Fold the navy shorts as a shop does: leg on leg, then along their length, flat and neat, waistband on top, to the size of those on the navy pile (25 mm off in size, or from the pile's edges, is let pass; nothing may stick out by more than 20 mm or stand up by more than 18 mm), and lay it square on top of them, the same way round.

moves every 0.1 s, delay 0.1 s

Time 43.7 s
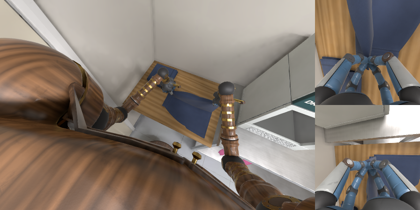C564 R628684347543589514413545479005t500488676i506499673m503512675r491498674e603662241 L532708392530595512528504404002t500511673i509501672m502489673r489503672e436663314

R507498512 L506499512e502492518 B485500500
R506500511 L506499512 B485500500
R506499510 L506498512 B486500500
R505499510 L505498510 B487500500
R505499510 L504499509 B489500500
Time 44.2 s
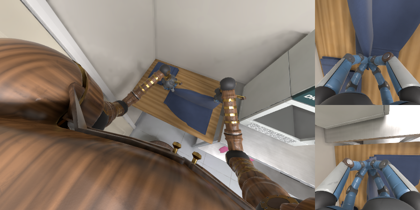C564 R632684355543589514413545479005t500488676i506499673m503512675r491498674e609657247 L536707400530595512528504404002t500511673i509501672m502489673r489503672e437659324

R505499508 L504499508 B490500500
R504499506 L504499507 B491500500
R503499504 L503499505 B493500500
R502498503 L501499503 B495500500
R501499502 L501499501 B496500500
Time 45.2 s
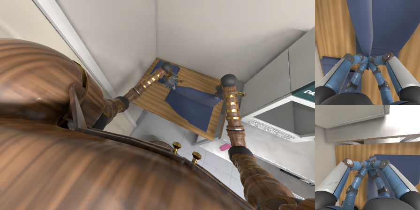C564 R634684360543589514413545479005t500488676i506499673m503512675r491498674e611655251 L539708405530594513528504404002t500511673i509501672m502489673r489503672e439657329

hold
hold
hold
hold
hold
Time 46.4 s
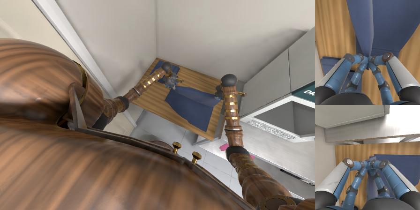C564 R634684360542590514413544478005t500488676i506499673m503512675r491498674e606657251 L539708405530594513528504404002t500511673i509501672m502489673r489503672e439656329

Re483506505
Re484505505
Re485505505
Re485504505
Re485503505
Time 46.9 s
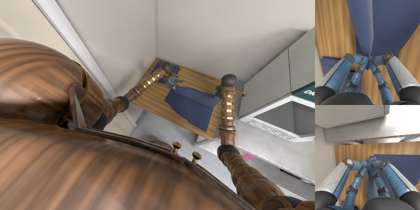C564 R635684359542589514413544479005t500488676i506499673m503512675r491498674e597660253 L539707405530594513528504404002t500511673i509501672m502489673r489503672e439656329

Re486503505
Re487503505
Re488502505
Re488501505
Re488501505
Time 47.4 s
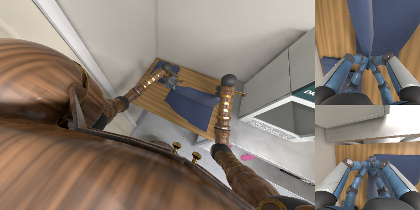C564 R634684359542589514413545478005t500488676i506499673m503512675r491498674e589662254 L539708405530594513528504404002t500511673i509501672m502489673r489503672e439656329

R499499497 L499499498
R497501493501500499500e492503498 L499500496501500500500
R496502489e491505493 L498501494502500500500
R494503487501500500500 L497502493502500500500
R494503486502500500500 L496502493502499500500
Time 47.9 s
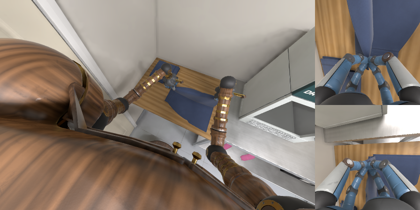C564 R633685356543589516413545479005t500488676i506499673m503512675r491498674e584665251 L538708403530594515528506404002t500511673i509501672m502489673r489503672e438658325

R493505485502499500500 L497503492502499500500
R493507484 L497504492503500500500
R493507484501500500500 L496505493503500500500
R492508483502500501500 L496505492503499500500
R491510482502499501500 L496505491503499499500
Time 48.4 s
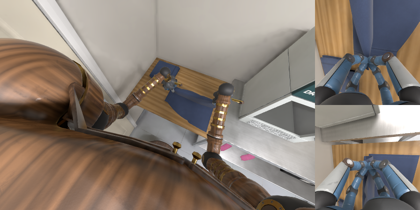C564 R629689348542589519413545480005t500488676i506499673m503512675r491498674e576669242 L536711400531593520529510405002t500511673i509501672m502489673r489503672e438662317

R491511481502499500500 L496506491503500500500
R491512481502500500500 L496507491503500500500
R491513481502500500500 L496507491503499500500
R491513481502499500500 L496508491504499500500e502507481
R491515481502499500500 L496508492504499500500e503507479
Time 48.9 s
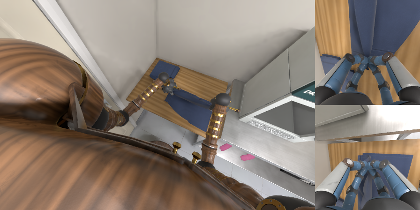C563 R624696339541588523413546480005t500488676i506499673m503512675r491498674e568672232 L534715397531592525530515406002t500511673i509501672m502489673r489503672e439666307

R491517481502500500500 L496508492504499500500
R491520481503500501500 L497509491504500500500
R491522481503499501500 L496510492504499500500e503505479
R491523481503499500500 L497511493504499500500e496502487
R491524482 L497511494504499500500e490500492
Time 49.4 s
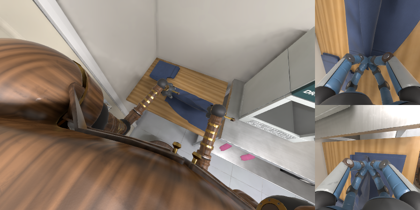C563 R619708329540587528413545481005t500488676i506499673m503512675r491498674e553673216 L533721393532589533532523408002t500511673i509501672m501489673r489503672e442671293

R491524483502500500500 L496511493504499500500
R492523485503499500500 L496510493503500500500
R493522486503499500500 L497510493503500499500e480497504
R494521487 L497511494503500499500e479496506
R494520489502500500500 L497511495503499500500e483495506
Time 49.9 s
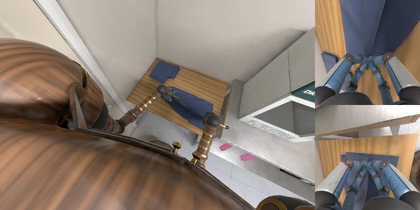C563 R615720322539587531413546482005t500488676i506499673m503512675r491498674e544671207 L531727391532587538533528410002t500511673i509501672m501489673r489503672e434669292

R496519490502499500500e494497487 L498510495503499500500e485495506
R496518491502499500500 L498509495e486496506
R497515493 L499507495502500499500e488496506
R497514494501500501500e500499493 L499506496e490496507
R498512495501500501500t500521485 L498506498501500500500e491496507
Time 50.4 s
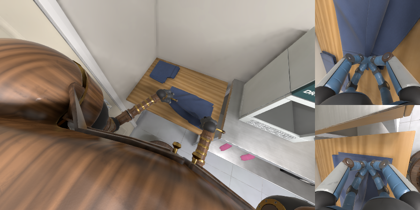C563 R613731318538586534413546483005t500488676i506499673m503512675r491498674e540670200 L530732389532584543534532412002t500511673i509501672m501489673r489503672e424666297

R499510496501500500500 L499506498501500500500e493496507
R499508496501500500500t500497503i511501506m497506503r492502504 L499505498501500500500e493496507
R499506497t500498503 L499503498501500500500e494497507
Rt500500503m497505503r493502504 L500501498
Rt500503501
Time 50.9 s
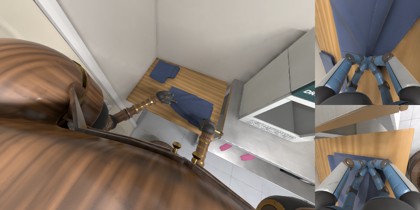C563 R612735316538585535413546483012t500486678i514500677m500517678r485499677e540669198 L530735388532584544534533412002t500511673i509501672m501489673r489503672e421665300

Rt500505500m500501501r498501501
Rt500506499
Rt500505500
Rt500505500
Rt500505500
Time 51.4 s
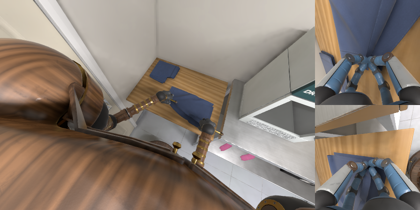C563 R612735316538585535413546483007t500492679i517501679m500519679r483500679e540669198 L530735388532584544534533412002t500511673i509501672m501489673r489503672e421665300

Rt500508499i495499498m500494497r505500498
Rt500514490i479499488m500478487r521499488
R500500498t500524481i466499476m500465476r535499476
Rt500526478i462498471m499464472r538500471
R500500497t500526480m499466474r537501472 L499499498
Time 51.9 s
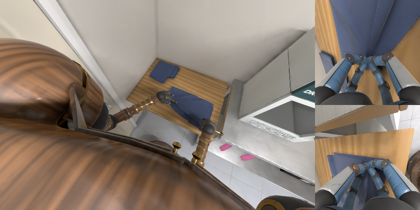C563 R612735316538585535413546483000t500498677i513502677m501512676r487499677e539669198 L530735388532584544534533412002t500511673i509501672m501489673r489503672e421665300

R500499496 L499499497
R500499494 L499499496
R500500493 L498500496
R500500493 L497500496
R500499493 L498499496
